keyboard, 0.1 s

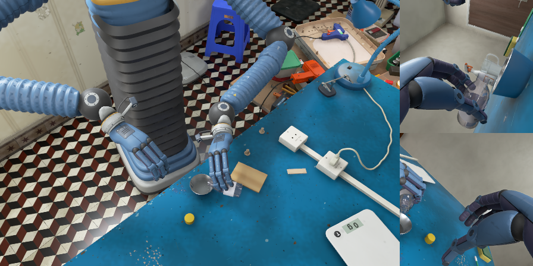R -119 770 483, 40 85 -34, 62 -52 -58, 61, tips 15 4 144, 23 79 142, 6 79 142, -10 80 137. L 77 867 489, 24 56 -80, 33 73 60, 40, tips 15 -17 145, 24 -73 143, 6 -71 143, -10 -65 137. Camera 916, 0 79 62, 100 0 0

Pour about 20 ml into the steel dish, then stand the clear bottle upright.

L> l1 x15
